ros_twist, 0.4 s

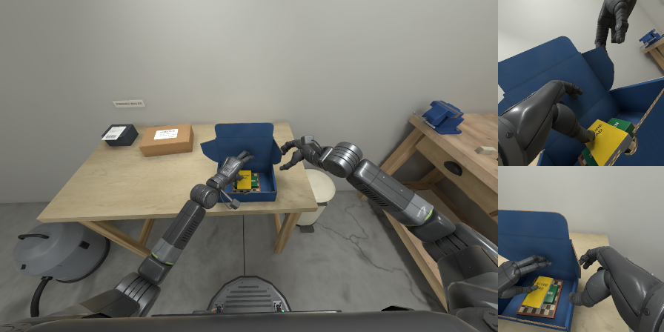R 497 -137 1039, 17 58 -79, 98 -16 9, 61, tips 15 9 124, 24 85 125, 6 85 126, -10 40 66, -21 39 60. L 531 4 956, 61 -42 -67, -55 38 -74, 82, tips 14 -1 125, 24 -99 126, 6 -96 125, -10 -40 66, -21 -39 59. Base. Head -1 48. Camera 69 -3 1480, 67 -1 -74, -2 -100 0

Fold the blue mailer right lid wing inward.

right_twist: {linear: {x: -0.013, y: 0.053, z: -0.011}, angular: {x: -0.24, y: -0.43, z: 0.33}}
right_gripper: {position: 0.058}
right_thumb: {thumb_x: 0.000, thumb_y: 0.000, thumb_z: 0.000}
right_index: {index_x: 0.000, index_y: -0.003, index_z: 0.000}
right_middle: {middle_x: 0.000, middle_y: 0.000, middle_z: 0.000}
right_ring: {ring_x: 0.000, ring_y: 0.000, ring_z: 0.000}
right_little: {little_x: 0.000, little_y: 0.000, little_z: 0.000}
left_twist: {linear: {x: 0.000, y: 0.000, z: 0.000}, angular: {x: 0.00, y: 0.00, z: 0.00}}
left_gripper: {position: 0.096}
left_thumb: {thumb_x: 0.002, thumb_y: 0.004, thumb_z: -0.001}
left_index: {index_x: 0.000, index_y: 0.000, index_z: 0.000}
left_middle: {middle_x: -0.001, middle_y: -0.005, middle_z: 0.002}
left_ring: {ring_x: 0.000, ring_y: 0.000, ring_z: 0.000}
left_little: {little_x: 0.000, little_y: 0.000, little_z: 0.000}
cmd_vel: {linear: {x: 0.000, y: 0.000}, angular: {z: 0.000}}
head: {pan: 0.00, tilt: 0.00}
